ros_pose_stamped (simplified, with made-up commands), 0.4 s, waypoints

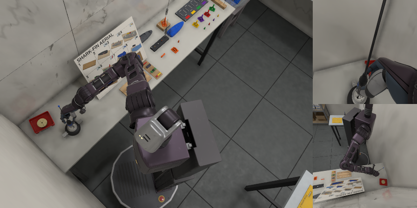R 393 -294 119, 13 48 -87, 96 -26 0, 17, tips 13 19 104, 13 59 106, 5 37 62, -9 34 55, -18 33 49. Base. Camera 206 175 1389, -20 -34 -92, -96 25 12
pose: {position: {x: 0.3934, y: -0.2936, z: 0.1191}, orientation: {x: -0.767, y: -0.587, z: -0.206, w: 0.156}}
gripper: {position: 0.0167}
thumb: {thumb_x: 0.0127, thumb_y: 0.0187, thumb_z: 0.1045}
index: {index_x: 0.0127, index_y: 0.0594, index_z: 0.1056}
middle: {middle_x: 0.0053, middle_y: 0.0366, middle_z: 0.0620}
ring: {ring_x: -0.0086, ring_y: 0.0341, ring_z: 0.0554}
little: {little_x: -0.0182, little_y: 0.0334, little_z: 0.0494}
base: {forward: 0.0000, left: 0.0000, turn_left: 0.000}

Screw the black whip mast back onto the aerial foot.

pose: {position: {x: 0.3944, y: -0.2963, z: 0.1201}, orientation: {x: -0.611, y: -0.748, z: -0.164, w: 0.200}}
gripper: {position: 0.0172}
thumb: {thumb_x: 0.0126, thumb_y: 0.0197, thumb_z: 0.1045}
index: {index_x: 0.0127, index_y: 0.0573, index_z: 0.1056}
middle: {middle_x: 0.0052, middle_y: 0.0368, middle_z: 0.0617}
ring: {ring_x: -0.0087, ring_y: 0.0341, ring_z: 0.0550}
little: {little_x: -0.0177, little_y: 0.0335, little_z: 0.0488}
base: {forward: -0.0001, left: 0.0000, turn_left: 0.000}
